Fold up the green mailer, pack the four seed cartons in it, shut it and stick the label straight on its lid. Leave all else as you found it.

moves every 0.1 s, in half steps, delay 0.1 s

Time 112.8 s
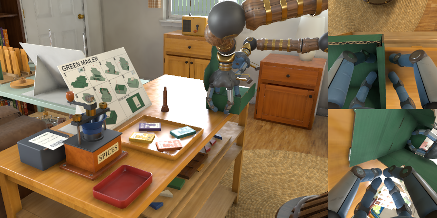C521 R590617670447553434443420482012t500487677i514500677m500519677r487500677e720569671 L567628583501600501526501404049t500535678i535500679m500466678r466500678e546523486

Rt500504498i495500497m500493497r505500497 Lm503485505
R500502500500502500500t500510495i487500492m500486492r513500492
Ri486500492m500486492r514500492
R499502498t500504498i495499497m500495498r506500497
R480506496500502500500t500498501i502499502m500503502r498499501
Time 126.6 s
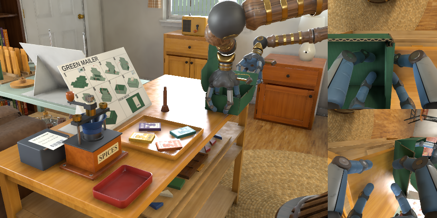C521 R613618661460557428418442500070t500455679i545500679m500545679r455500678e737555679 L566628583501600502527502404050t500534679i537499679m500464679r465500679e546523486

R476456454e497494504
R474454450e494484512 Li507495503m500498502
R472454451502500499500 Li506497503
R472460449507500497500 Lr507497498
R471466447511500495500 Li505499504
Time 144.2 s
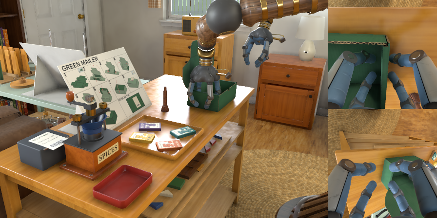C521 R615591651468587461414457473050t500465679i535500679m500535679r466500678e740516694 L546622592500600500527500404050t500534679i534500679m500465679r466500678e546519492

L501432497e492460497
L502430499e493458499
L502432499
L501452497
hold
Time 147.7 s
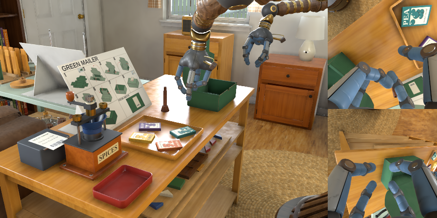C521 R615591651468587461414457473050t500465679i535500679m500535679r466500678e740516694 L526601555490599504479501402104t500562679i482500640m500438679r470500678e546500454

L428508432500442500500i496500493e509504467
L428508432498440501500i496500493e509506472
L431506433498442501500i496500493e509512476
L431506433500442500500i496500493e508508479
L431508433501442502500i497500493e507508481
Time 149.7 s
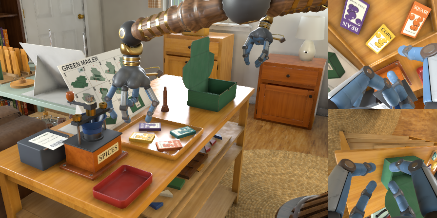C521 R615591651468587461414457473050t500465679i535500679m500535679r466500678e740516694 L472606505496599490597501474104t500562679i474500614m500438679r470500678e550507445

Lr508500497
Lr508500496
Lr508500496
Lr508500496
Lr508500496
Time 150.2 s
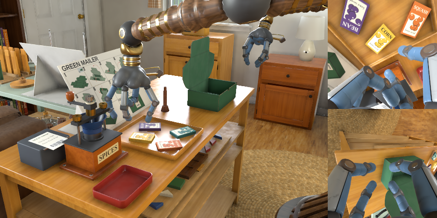C521 R615591651468587461414457473050t500465679i535500679m500535679r466500678e740516694 L472606505496599490597501474104t500562679i474500613m500438679r483500673e550507445

Lr508500496
Lr508500495
Lr507500495
Lr507500496
Lr506500497
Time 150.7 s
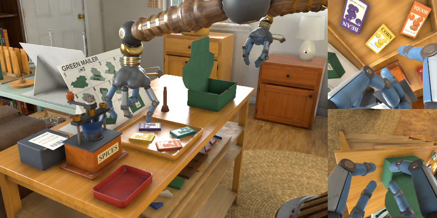C521 R615591651468587461414457473050t500465679i535500679m500535679r466500678e740516694 L472606505496599490597501474104t500562679i474500613m500438679r494500666e550507445

Lr506500497
Lr506500497
Lr506500496
Lr506500496
Lr506500496
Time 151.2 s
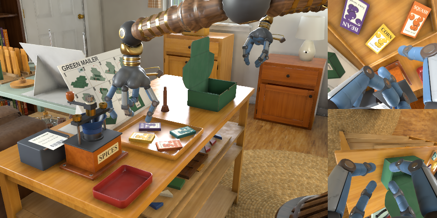C521 R615591651468587461414457473050t500465679i535500679m500535679r466500678e740516694 L472606505496599490597501474104t500562679i474500613m500438679r502500662e550507445

Lr505500497
Lr505500497
Lr505500496
L504500500r505500496
L517518508r505500496
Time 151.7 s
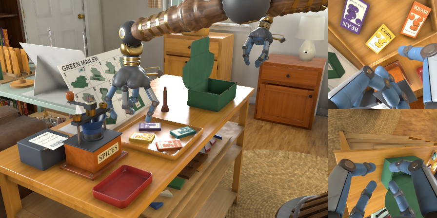C521 R615591651468587461414457473050t500465679i535500679m500535679r466500678e740516694 L472606505496599490597501474104t500562679i474500613m500438679r510500656e550507444

L533544518r505500497
L542560522r505500496
L539562521500498500500e501530511
L529560515e502530513
L515556508e500532518
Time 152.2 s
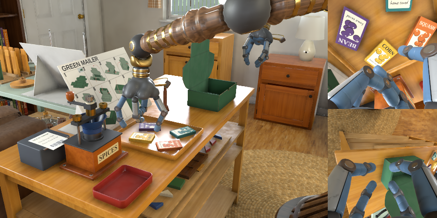C521 R615591651468587461414457473050t500465679i535500679m500535679r466500678e740516694 L481620510497599490597501475104t500562679i475500613m500438679r514500653e550515445

L505546502e501526515
L504530498
L502514499
hold
L502504499m499499499
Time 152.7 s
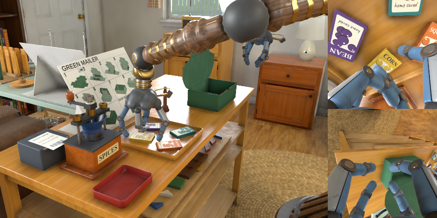C521 R615591651468587461414457473050t500465679i535500679m500535679r466500678e740516694 L481627511497599490597501475104t500562679i475500613m500438679r514500653e551518447

Lt500499499m499498499
Lt500498499
L500500500t500497499m500499500
L500496500
Lt500499500m500500501
Lt500502501
Lt500503501
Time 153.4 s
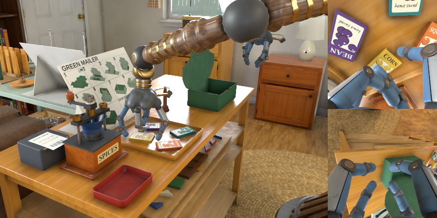C521 R615591651468587461414457473050t500465679i535500679m500535679r466500678e740516694 L481626511497599490597501475104t500560678i475500613m500437679r514500653e551518447

hold
hold
hold
L501500497
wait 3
Lt500492501m500505501
hold
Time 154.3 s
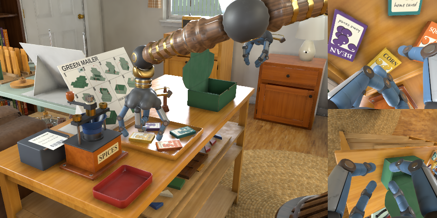C521 R615591651468587461414457473050t500465679i535500679m500535679r466500678e740516694 L481626510497599490597501475103t500560679i475500613m500438679r514500653e551518447

Lt500491500m500505500
Lt500491499m500506500
Lm500506500
Lm500506500
Lt500498500m500506500
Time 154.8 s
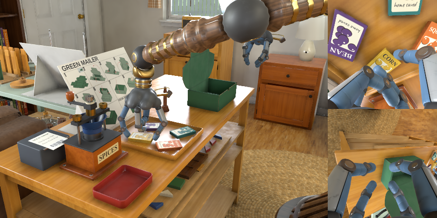C521 R615591651468587461414457473050t500465679i535500679m500535679r466500678e740516694 L481626510497599490597501475083t500549679i475500613m500446680r514500653e551518447

Lt500496499m501507499
Lt500494499
L502500499t500491498
Lt500490497
Lt500489496
L502498499
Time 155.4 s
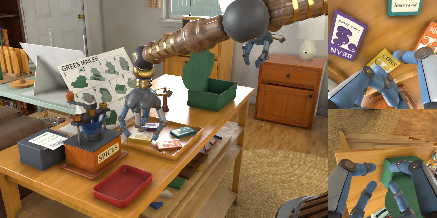C521 R615591651468587461414457473050t500465679i535500679m500535679r466500678e740516694 L481626510497599490597501475081t500545678i475500613m500445680r514500653e551518447

L502484499
L504468503500502500500
L516448515500514500500
L533438528500528500500e496458491
L549452543500544500500e496462495
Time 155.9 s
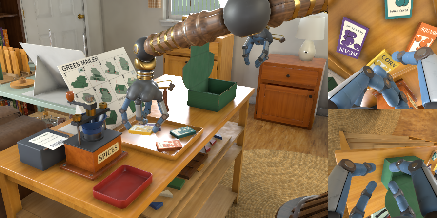C521 R615591651468587461414457473050t500465679i535500679m500535679r466500678e740516694 L484616514495599491594501465081t500543677i475500613m501443681r514500653e551512444

L562474557500556500500e496478502
L568486563500560500500e496484506
L566486564500560500500e494484512
L565484562499560498500e492486519
L567484561499560498500e492484519
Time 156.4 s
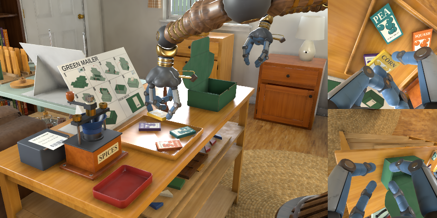C521 R615591651468587461414457473050t500465679i535500679m500535679r466500678e740516694 L501610531490599494561501421081t500543677i475500613m501443681r514500653e549506445

L567486561502560499500e492488521
L567486561502560499500e491486524
L567484561501560497500
L567486561499560498500
L565484562500560500500
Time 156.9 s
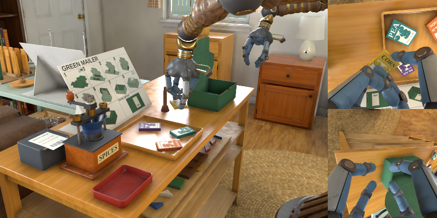C521 R615591651468587461414457473050t500465679i535500679m500535679r466500678e740516694 L519606548489599500508501400081t500543677i475500613m501443681r514500653e547502451

L565486562502560499500e489488543
L567486566502560499500e489486543
L568486569500558500500e488492554
L567490577499546498500e488500568
L564490585501532497500e489500580
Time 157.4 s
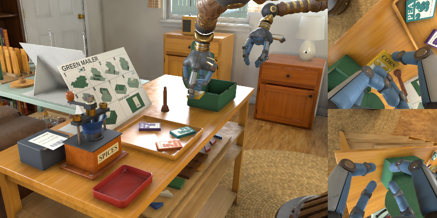C521 R615591651468587461414457473050t500465679i535500679m500535679r466500678e740516694 L537602567491599505456501410081t500543677i475500613m501443681r514500653e544499465

L559494592502518499500
L555498593500508500500
L553502594500502500500e500516598
L552500595e504510598
L552500595e509512600
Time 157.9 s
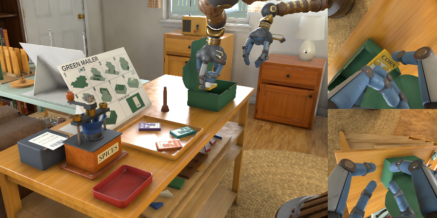C521 R615591651468587461414457473050t500465679i535500679m500535679r466500678e740516694 L552601594492600506448501414081t500543677i475500613m501443681r514500653e543502490

L552504591e514516595
L543522577e517524583
L530546559503500501500e517536565
L514566533e515540546
L504576514
